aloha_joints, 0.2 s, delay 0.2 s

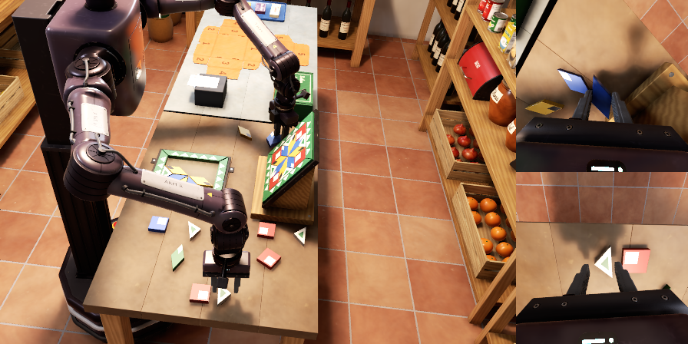R joints 93 79 -117 89 -65 1 9, 413 -492 43, 0 0 -100, -100 -2 0, 43. L joints 95 15 -122 69 -62 15 -2, 570 111 63, 1 0 -100, 51 -86 0, 33. Torso joints 750. Base. Camera 421 -1185 1073, 5 74 -67, 100 0 7
[1.666, 0.256, -2.131, 1.212, -1.086, 0.256, -0.043, 0.30, 1.623, 1.371, -2.043, 1.552, -1.143, 0.019, 0.164, 0.39, 0.750, 0.000, 0.000, 0.000]

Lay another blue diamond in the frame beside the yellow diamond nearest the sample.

[1.687, 0.302, -2.134, 1.284, -1.064, 0.258, -0.118, 0.25, 1.630, 1.377, -2.036, 1.589, -1.153, 0.023, 0.096, 0.45, 0.750, 0.000, 0.000, 0.000]
